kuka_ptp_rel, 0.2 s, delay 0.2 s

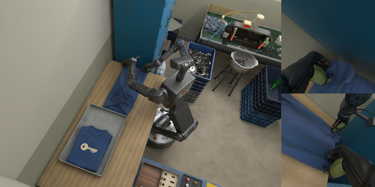R joints 100 35 -124 117 -139 50 -95, 457 -86 818, -1 -1 -100, 93 37 -1, 21, tips 15 30 124, 21 66 125, 4 66 125, -13 63 122, -27 66 110. L joints 67 6 -67 58 34 -68 48, 655 19 817, -1 0 -100, -100 4 1, 23, tips 15 -28 124, 21 -65 125, 4 -67 125, -12 -63 121, -28 -65 109. Torso joints 366. Base. Camera -375 1000 2490, 33 -42 -84, -69 -72 9

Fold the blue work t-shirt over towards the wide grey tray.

R: PTP_REL {A1 0.00, A2 -0.10, A3 0.04, A4 -0.18, A5 0.11, A6 -0.06, A7 -0.09}
R: GRIP(0.0)
R: SET_thumb({thumb_x 0.7, thumb_y 5.7, thumb_z -2.7})
R: SET_index({index_x -0.4, index_y -3.9, index_z -1.4})
R: SET_middle({middle_x 0.1, middle_y -1.9, middle_z -0.2})
R: SET_ring({ring_x 0.0, ring_y -1.5, ring_z 0.0})
R: SET_little({little_x -0.1, little_y -1.5, little_z 0.0})
L: PTP_REL {A1 -0.22, A2 0.18, A3 0.01, A4 0.46, A5 -0.01, A6 0.05, A7 0.07}
L: GRIP(0.0)
L: SET_thumb({thumb_x 1.0, thumb_y -8.6, thumb_z -4.4})
L: SET_index({index_x -1.0, index_y 5.9, index_z -2.5})
L: SET_middle({middle_x 0.0, middle_y 3.6, middle_z -1.1})
L: SET_little({little_x 0.4, little_y 1.2, little_z 0.1})
